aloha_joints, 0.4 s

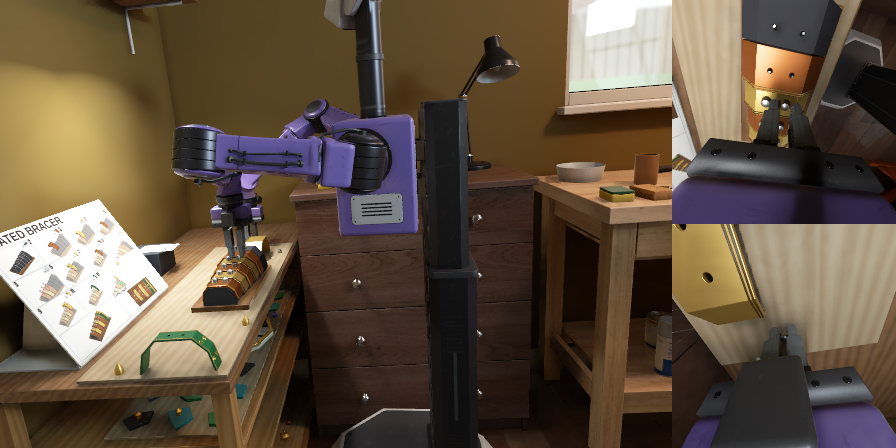R joints 123 48 27 97 -51 -62 -49, 509 -345 34, 0 0 -100, 100 8 0, 13. L joints 101 21 74 104 70 91 -31, 430 4 108, 0 0 -100, -100 -10 0, 18. Torso joints 690. Base. Camera -12 1118 444, 15 -96 -24, -99 -13 -8
[1.767, 0.358, 1.297, 1.810, 1.230, 1.592, -0.536, 0.19, 2.148, 0.845, 0.475, 1.685, -0.898, -1.088, -0.858, 0.14, 0.690, 0.000, 0.000, 0.000]

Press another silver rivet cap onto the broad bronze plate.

[1.847, 0.591, 1.302, 1.967, 1.240, 1.656, -0.387, 0.51, 2.323, 0.783, 0.504, 1.800, -0.778, -1.223, -0.708, 0.08, 0.690, 0.000, 0.000, 0.000]
